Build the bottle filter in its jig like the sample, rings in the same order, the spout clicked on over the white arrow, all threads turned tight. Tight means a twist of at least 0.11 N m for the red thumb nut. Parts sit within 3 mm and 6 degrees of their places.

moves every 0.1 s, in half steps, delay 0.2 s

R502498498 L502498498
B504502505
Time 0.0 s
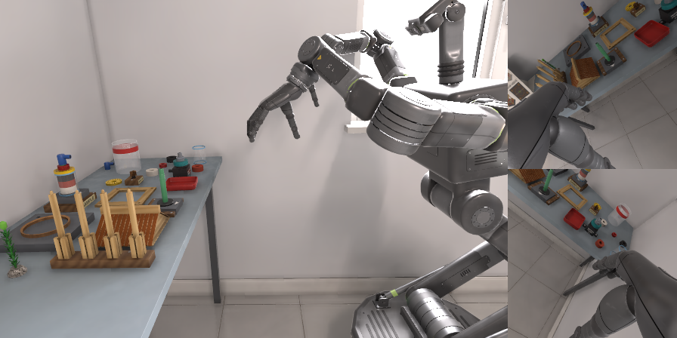C518 R542540551500600500400500498096t515488623i521606624m504606625r487607622l472604602e627488604 L513548461500600500600500502096t515512623i521394624m504394625r487393622l472396602e566529393

B514507519
B527513536
B539520552
L489506491 B547524562
B548526564
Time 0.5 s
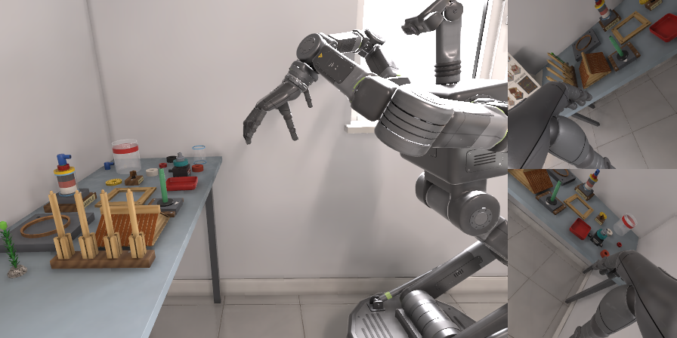C518 R532540540499600499400499490096t515488623i521606624m504606625r487607622l472604602e615487599 L509548448499600499600501509096t515512623i521394624m504394625r487393622l472396602e566529386

B546524561
B539520552
B529515540
B515508522
B506501511
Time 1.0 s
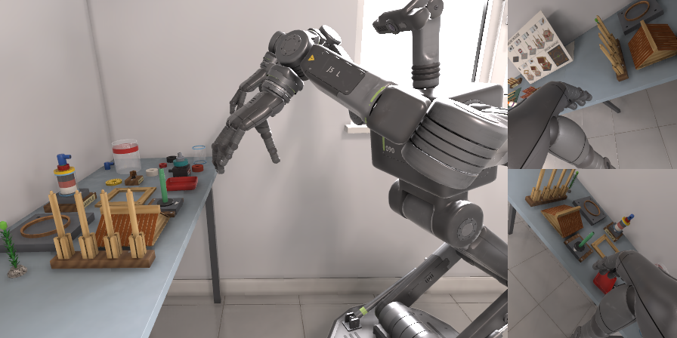C518 R498540497500600500405500469096t515488623i521606624m504606625r487607622l472604602e568487574 L497549402500600500595500531096t515512623i521394624m504394625r487393622l472396602e567529355

B507493513
B515486527
B525480542
B533474555
B539470564
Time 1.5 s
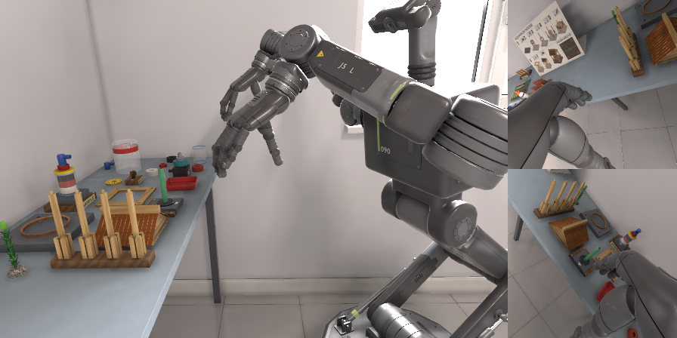C518 R492539489499600500408499461096t515488623i521606624m504606625r487607622l472604602e553488568 L497547394499600500592501538096t515512623i521394624m504394625r487393622l472396602e569528350

B542468571
B544467573
B543467573
B541468570
B537472563
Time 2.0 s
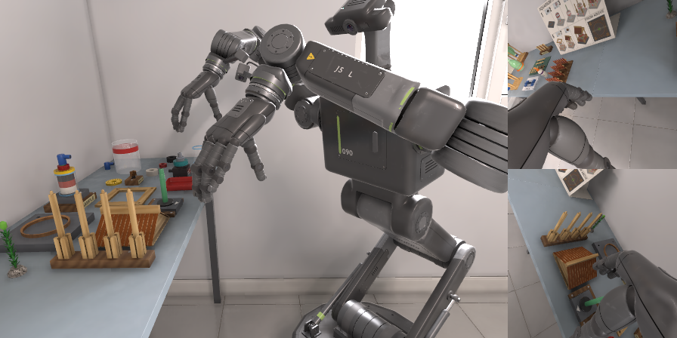C518 R462540462500600500420500440096t515488623i521606624m504606625r487607622l472604602e506487556 L491548372500600500580500560096t515512623i521394624m504394625r487393622l472396602e573529348

B531476552
B524481541
B515487527
B506495512
hold
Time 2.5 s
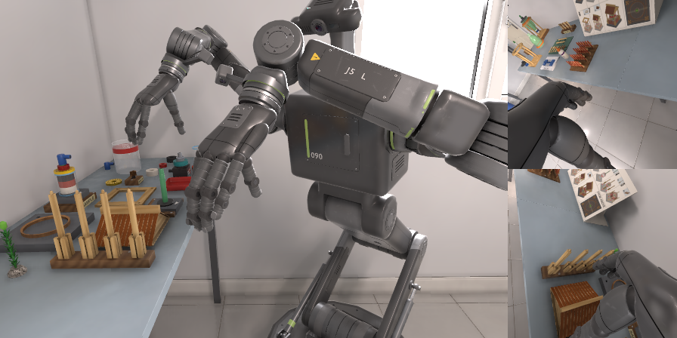C518 R445540437500600500434500425096t515488623i521606624m504606625r487607622l472604602e466487536 L491549354500600500567500575096t515512623i521394624m504394625r487393622l472396602e578529347

hold
hold
hold
hold
hold
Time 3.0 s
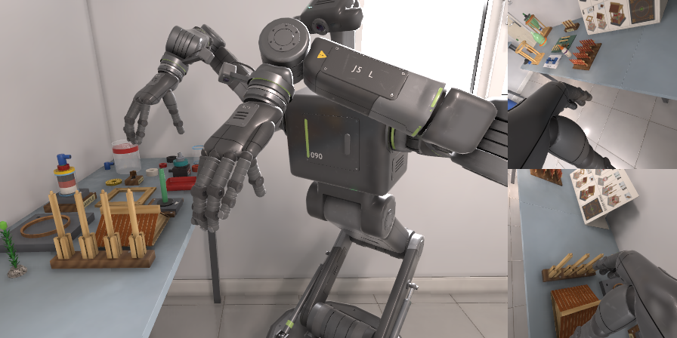C518 R445540436500600500435500424096t515488623i521606624m504606625r487607622l472604602e463487534 L492548354500600500566500575096t515512623i521394624m504394625r487393622l472396602e578529347

hold
hold
hold
hold
R502494500 L502494500
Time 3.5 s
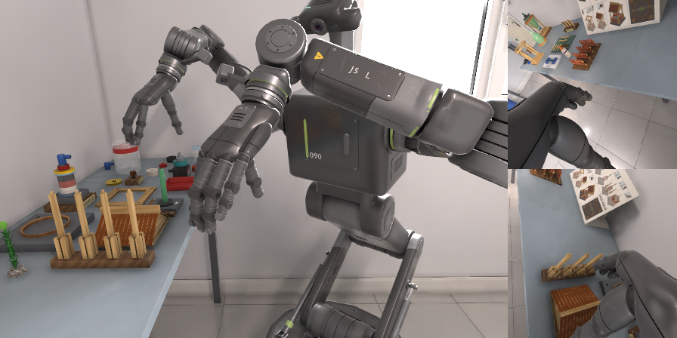C518 R445540435500600500435500424096t515488623i521606624m504606625r487607622l472604602e463487533 L492548354500600500566500575096t515512623i521394624m504394625r487393622l472396602e578529347

R504482502e504484502 L504482502e492504505
R504464504e506466503 L504464504e489500509
R504450504498500502500e508452503 L504450504498500502500e489488513
R504444504e510446501 L504444504e489478515
R504448502e508446499 L504448502e491474515
R502452498e506448497 L502452500e491472515
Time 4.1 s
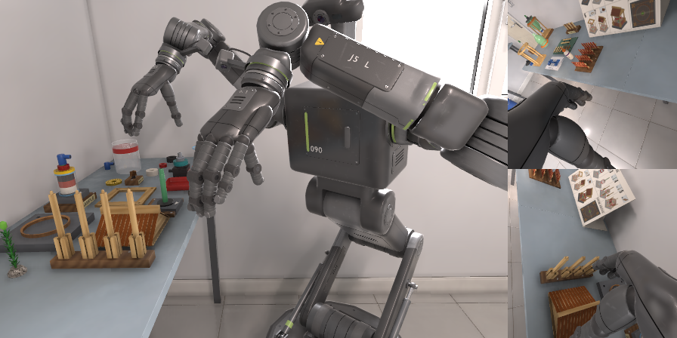C518 R445534436500600499435499424096t515488623i521606624m504606625r487607622l472604602e464482534 L492542354500600500566501575096t515512623i521394624m504394625r487393622l472396602e576528348

R502456498e506450497 L500456498e495472514
R502460500e504452498 L502462500e495472513
R502458500e504452498 L502460500e495472513
R502456500e504452498 L502458500500500500500e495472513
R502456500500500500500e504454498 L502458500e493474513
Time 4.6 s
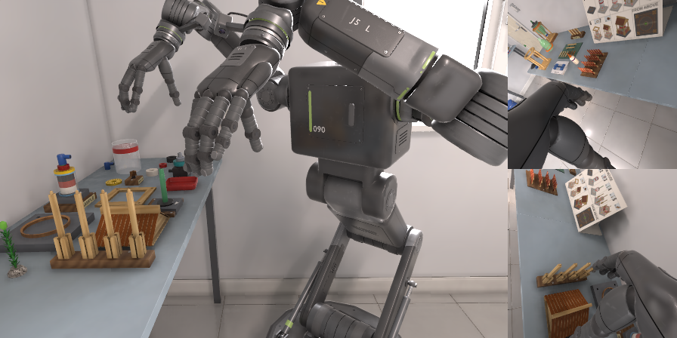C518 R445521436499600499435499424096t515488623i521606624m504606625r487607622l472604602e466468534 L492529354500600500566501575096t515512623i521394624m504394625r487393622l472396602e574520352

R502456500e502454498 L502458500e491476513
R502466498e500454496 L502468500e491484513
R502480498e498466496 L502482498e491496511
R502496500502500500500 Le493506507
hold
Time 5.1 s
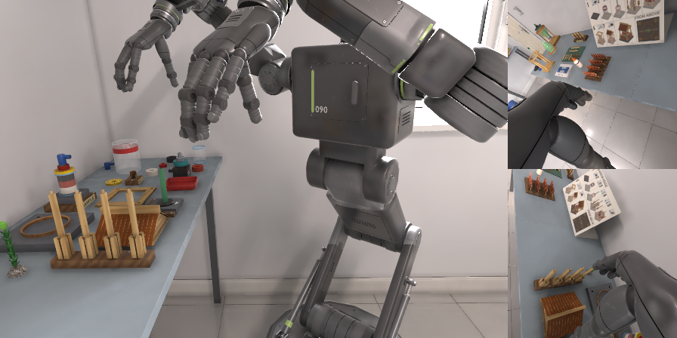C518 R445511436499600499435499424096t515488623i521606624m504606625r487607622l472604602e467456533 L492519354500600500566501575096t515512623i521394624m504394625r487393622l472396602e573514356

L502498500502500500500
hold
L504496502500500500500
hold
Ri501500500r500494501l500499500
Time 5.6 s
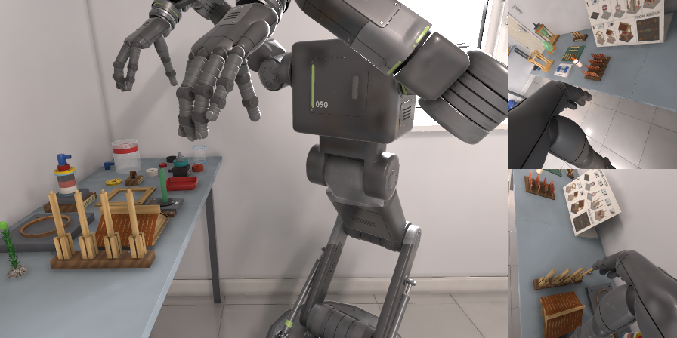C518 R444511435500600500435500424096t515488623i521606624m504606625r487607622l472604602e466454533 L492519353500600501566499575096t515512623i521394624m504394625r487393622l472396602e572515357

Ri502500500m501500500r500467498l502482507
Rm502500500r502438474l505451500
Ri502500500m502500500r502445453l507438474
Rr503470452l505457455
Rr501493472l503484459
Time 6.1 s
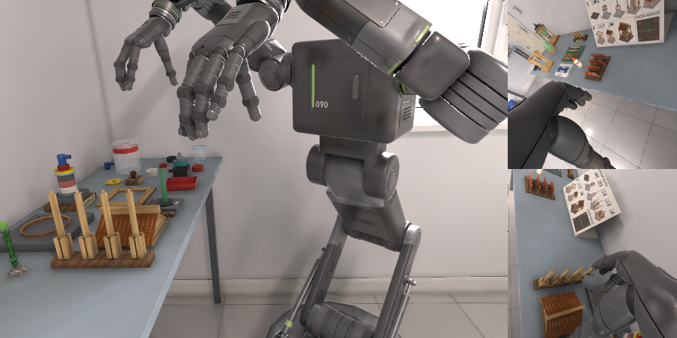C518 R444511435500600500435500424096t515488623i523605624m505606625r487570618l474582609e466454533 L492519354500600500566500575096t515512623i521394624m504394625r487393622l472396602e572515357

Rr500499491l500499480
Rr500500498
R497502508498504498500t500505501i500492501m500495500r500501496l500501498
R485516528498514498500t500510501i500486501m500489500
R469532553498528498500t500511501m500488500
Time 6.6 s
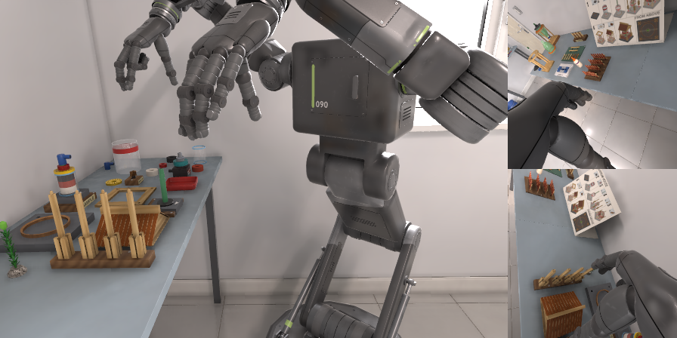C518 R444511435500600500435500424096t515488623i524605624m506606625r490540570l478538561e466454533 L492519354500600500566500575096t515512623i521394624m504394625r487393622l472396602e572515357

R451548579496540496500t500506500i500496500m500490500 L502496502
R443558596494548497500t500505500i500498500m500495500
R441566604494552497500t500506501i500497500l501500499
R444566606494552497500t500520500i499489500m500492499r500500498l501500498
R446566606494552499500t500505500i500498500m500497500r500500499l501500500e514552563
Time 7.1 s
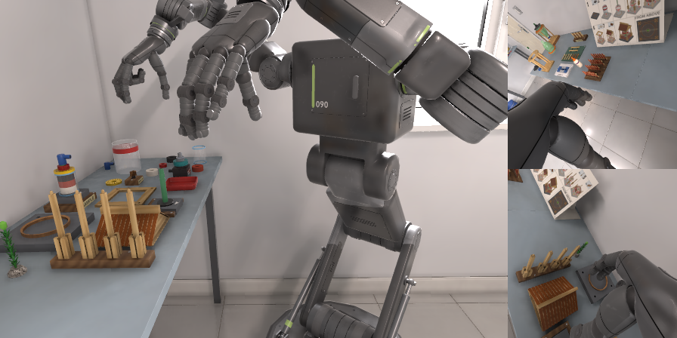C518 R435521451502600496417500445078t515500624i524592626m506592625r490540566l478539560e466461544 L492519353500600500566500575096t515512623i521394624m504394625r487393622l472396602e572515357

R448566607494554499500t500496499i500503500m500501500r500500501e525534554
R450566609494554501500r500500501e532514541
R452566611494554501500e533500531
R454566611494552501500t500498500
R454566613494554501500
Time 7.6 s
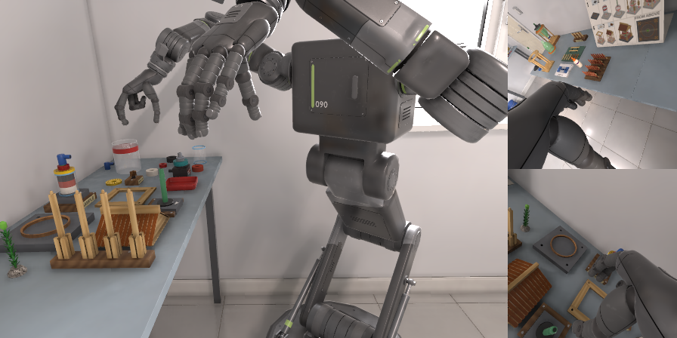C518 R420539478501599487401500489070t515505624i524590626m506590625r490540566l479539560e471473560 L492519354500600500566500575096t515512623i521394624m504394625r487393622l472396602e572515357

R456566615494554503500
R458566614494554505500
R464564612494554505500
R466564612494554505500
R468566613496552504500
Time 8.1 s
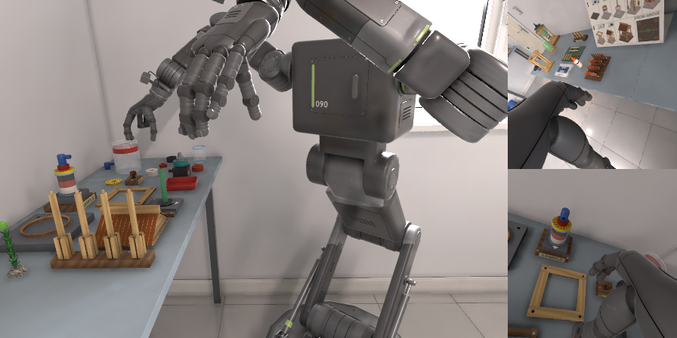C518 R408557507493598482407500536073t515503624i524591626m506591625r490540566l479539560e476474565 L492519354500600500566500575096t515512623i521394624m504394625r487393622l472396602e572515357

R470566613496552504500
R472564613497552506500
R476564613497552508500
R478562609497550508500
R483552594497544506500
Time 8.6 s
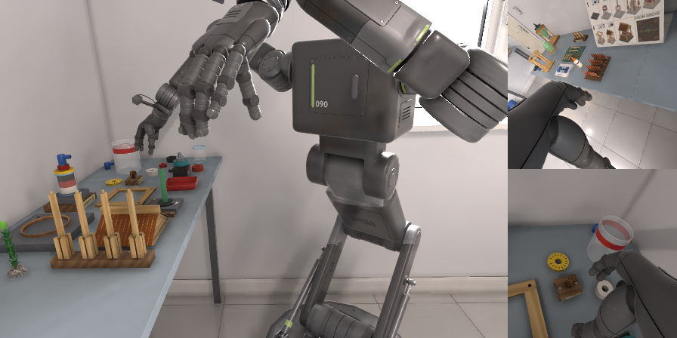C518 R399575538481597483434500575073t515503624i524591626m506591625r490540566l479539560e473480566 L492519354500600500566500575096t515512623i521394624m504394625r487393622l472396602e572515357

R488536569498532504500
R496522541500520502500
R500508516
hold
hold
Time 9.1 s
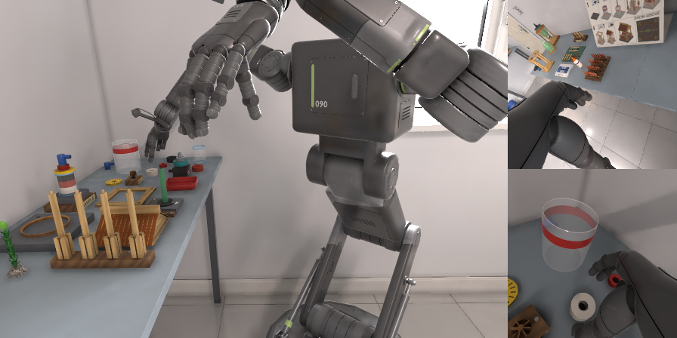C518 R395589560471595489464500593073t515503624i524591626m506591625r490540566l479539560e469488566 L492519354500600500566500575096t515512623i521394624m504394625r487393622l472396602e572515357

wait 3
R502496498
hold
hold
R502496500
hold
Rt500503500i500498500m500498500
R504506500t500506500i500496500m500495500
R504518502500502502500i500496500
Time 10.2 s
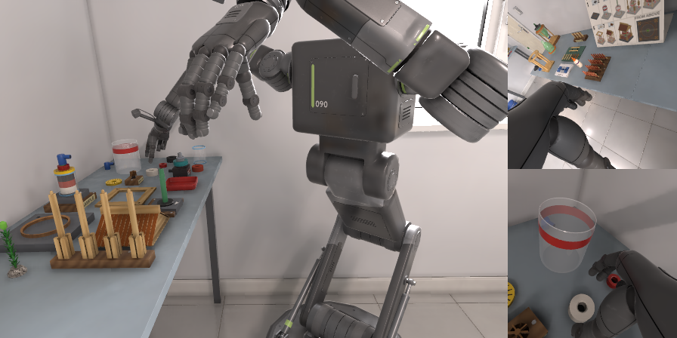C518 R395588560471595489464500593073t515503624i524591626m506591625r490540566l479539560e469488566 L492519354500600500566500575096t515512623i521394624m504394625r487393622l472396602e572515357

R504534502t500505500i500496500m500495500
R502544502t500505500i500495500m500495500
R502546502t500505500m500495500
R502542500t500505500i500495500m500495500
R502528498t500504500i500495500m500495500
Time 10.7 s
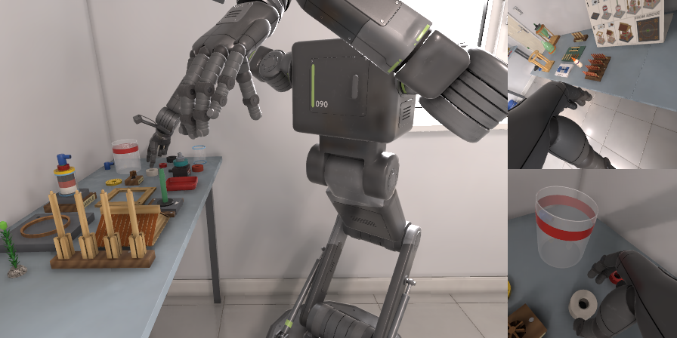C518 R395595561470595489465500594060t515510624i524585626m506584625r490540566l479539560e467492565 L492519354500600500566500575096t515512623i521394624m504394625r487393622l472396602e572515357

R502516500t500504500i500495500m500495500
R502506500t500504500i500495500m500495500
Rt500504500i500495500m500495500
Rt500504500i500495500m500495500
Rt500499500i500495500m501500500
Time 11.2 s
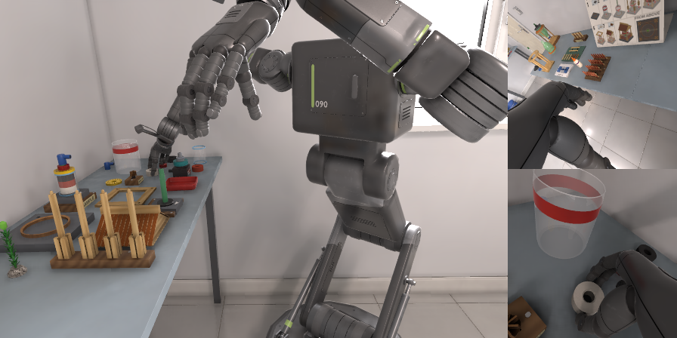C518 R395602561471595489465500593046t515516624i524577626m506576625r490540566l479539560e464497563 L492519354500600500566500575096t515512623i521394624m504394625r487393622l472396602e572515357

Rt500502500i500499500m500499500
Rt500508499i500498499m500498499r500500498l500500499
Rt501513498i499496499m500495499r500500497l500500497
hold
R502496500t501512498i499493499m500493498r500500497l501500497
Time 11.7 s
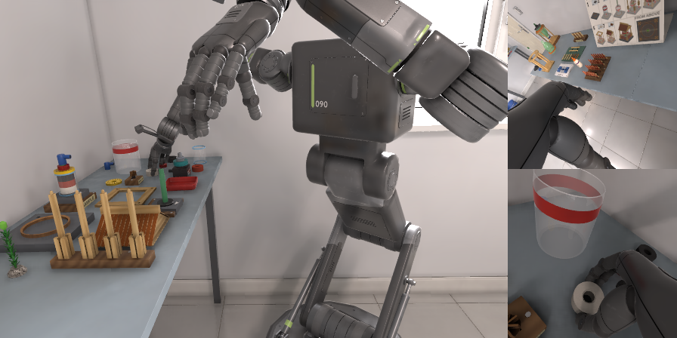C518 R395602561471595489465500593042t515517624i524574625m506574625r490540565l479539559e464497563 L492519354500600500566500575096t515512623i521394624m504394625r487393622l472396602e572515357

R502480498r500500497
R504458496500498500500l501501498
R508430483500492500500r500500497l500500498
R515412466500484500500
R524410439500472500500m500494499r500501497l500500498
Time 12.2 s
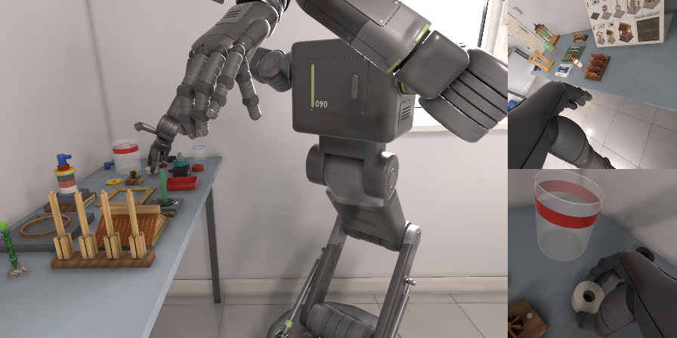C518 R395599560471595489464500593040t515518624i524574625m506574625r490540561l479540555e465494564 L492519354500600500566500575096t515512623i521394624m504394625r487393622l472396602e572515357

R534416414500462500500
R541430398500454500500
R540444390500450500500r500501498l500501498
R542456388498448498500
R543462383498446498500
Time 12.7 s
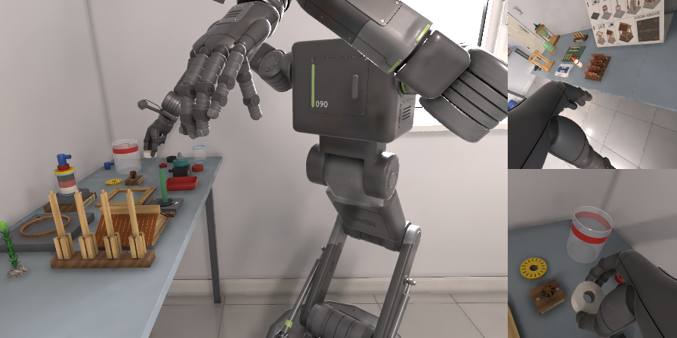C518 R403576540475595481437499577040t515518624i524574625m506574625r490541558l479540553e476478567 L492519354500600500566500575096t515512623i521394624m504394625r487393622l472396602e572515357

R545466383500446500500r499501499l500501499
R545470381500446500500
R545470379498446500500e489494489
R543470379498446500500
R542472386500448500500
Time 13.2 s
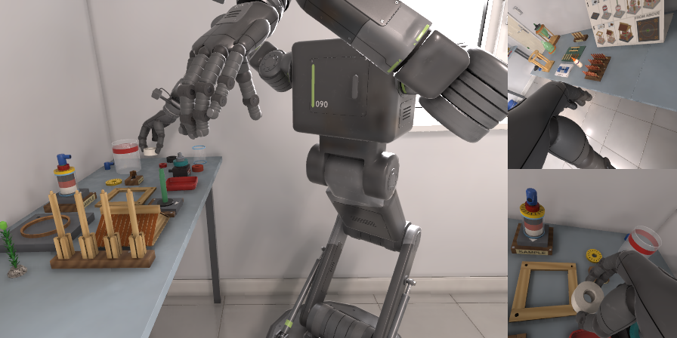C518 R414568512486595473410499543040t515518624i524574625m506574625r490542556l478542551e478475567 L492519354500600500566500575096t515512623i521394624m504394625r487393622l472396602e572514357

R540474392500452498500
R532478417498462498500
R523484442498474500500
R513490469498486500500
hold
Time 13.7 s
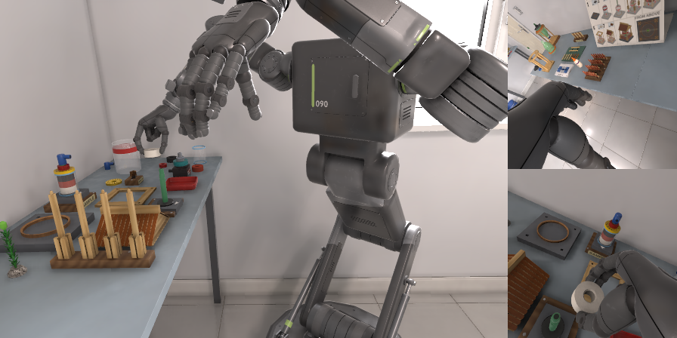C518 R424561482500595469400500498040t515518624i524574625m506574625r489542556l478542551e471477563 L492519354500600500566500575096t515512623i521394624m504394625r487393622l472396602e572514357

hold
hold
hold
R517512490506500503500
R531526483513500505500
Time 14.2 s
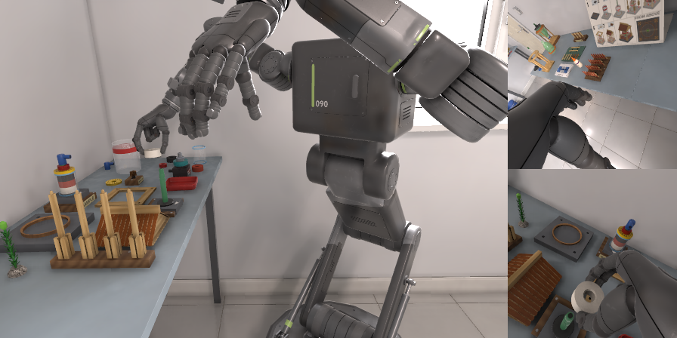C518 R425561480502595468400500495040t515518624i524574625m506574625r489542556l478542551e471478563 L492519354500600500566500575096t515512623i521394624m504394625r487393622l472396602e572514357

R531536483513500505500
R521538488508500503500
R513536493
R506532497
R502538500
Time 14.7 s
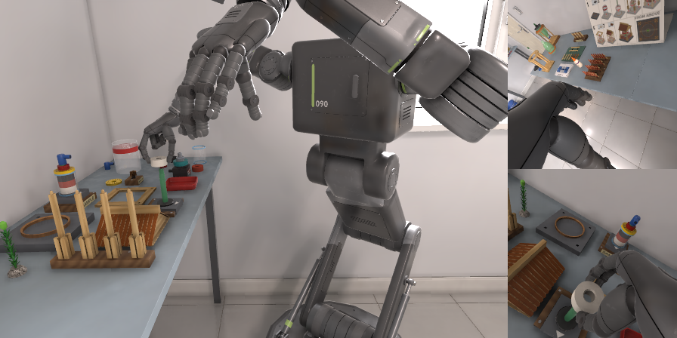C518 R430568477499597476400497494040t515518624i524574625m506574625r489542556l478542551e464487561 L492519354500600500566500575096t515512623i521394624m504394625r487393622l472396602e572514357

R502550500
R502560500
R502566500
R502570502
R502562500
